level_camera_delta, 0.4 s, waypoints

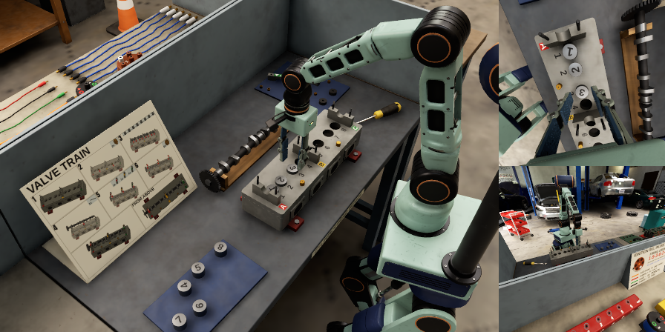R 122 997 999, 0 100 0, -79 1 61, 46. Base. Camera 1140, 0 72 70, 100 0 0

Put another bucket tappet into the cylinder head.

R450470450500500500500 B500500500
